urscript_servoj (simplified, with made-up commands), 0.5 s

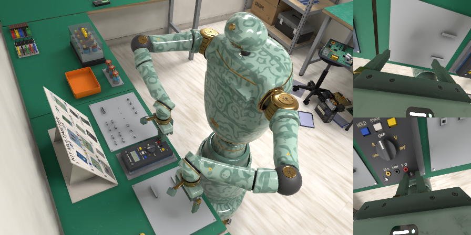R joints 106 18 -116 109 110 -78 115, 413 -53 862, 0 0 -100, -5 -100 0, 19. L joints 100 53 -97 102 121 -101 78, 497 278 927, 0 0 -100, -4 -100 0, 110. Torso joints 289. Base. Camera 880 688 1953, -40 -55 -73, -85 52 8
right: servoj([1.8450, 0.3194, -2.0169, 1.9037, 1.9200, -1.3619, 2.0086])
right: rq_move(212)
left: servoj([1.7502, 0.9332, -1.6950, 1.7874, 2.1035, -1.7600, 1.3570])
left: rq_move(0)
set_torso([0.289])
set_base([0.000, 0.000, 0.0000])

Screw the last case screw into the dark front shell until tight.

right: servoj([1.7488, 0.3754, -1.9072, 1.9069, 1.8998, -1.4891, 1.0041])
